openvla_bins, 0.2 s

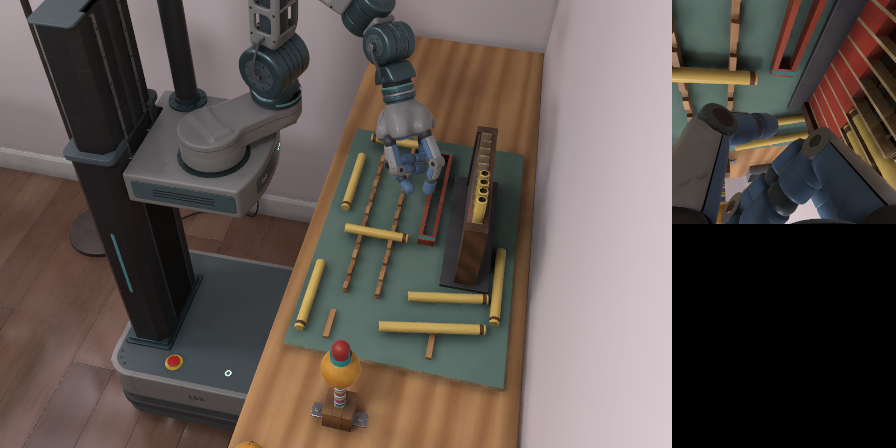R 150 -71 1289, 22 95 24, 64 5 -77, 28, tips 0 -20 157, -23 0 94, 0 26 157, 17 0 122. Base. Camera 1877, 1 -68 -73

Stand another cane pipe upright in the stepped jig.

106 141 138 163 166 142 44 128 128 128 128 128 128 128 128 128 128 128 128 128 128 128
